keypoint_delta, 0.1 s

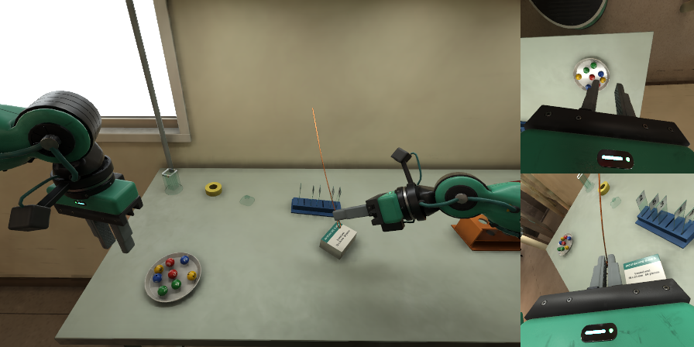R 174 378 387, -77 55 33, 60 43 68, 4. L -241 331 274, -1 100 -1, -97 -1 23, 27. Base. Head 1 35. Camera 500, 0 57 82, 100 0 0

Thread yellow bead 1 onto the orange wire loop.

R487506499489486483479481481 L500500500 B500500500 E501500
